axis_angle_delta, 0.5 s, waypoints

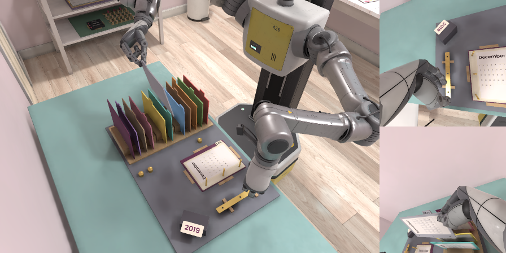R 708 -65 292, 18 87 -46, 95 -27 -15, 0, tips 18 46 133, 18 58 135, 7 48 68, -11 46 60. L 634 401 94, -51 -23 -83, -75 -36 56, 32, tips 15 -27 134, 25 -75 135, 7 -75 135, -11 -44 71. Base. Camera 1092 632 853, -43 -51 -75, -77 64 1

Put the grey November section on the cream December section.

right position: -4.3 8.4 -0.5; rotation: 0.59 0.49 -0.64 29.5; thumb: 0.5 3.9 -2.4; index: 0.9 -4.2 -2.9; middle: 0.0 0.0 0.0; ring: 0.0 0.1 0.0
left position: 0.0 0.0 0.0; gripper: 3.2; thumb: 0.0 0.0 0.0; index: 0.0 0.0 0.0; middle: 0.0 -0.1 0.0; ring: 0.0 0.0 0.0
base: 0.0 0.0 0.0
